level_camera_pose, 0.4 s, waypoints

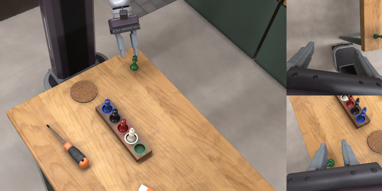R 22 955 861, 23 73 -64, -94 1 -33, 36. L 288 860 1075, 0 95 -31, -94 -11 -34, 94. Camera 1084, 6 81 58, 100 -7 0
R506739465523573436406501467036 L572715519500595469406489466094

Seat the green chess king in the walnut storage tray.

R510742483527575439408501461036
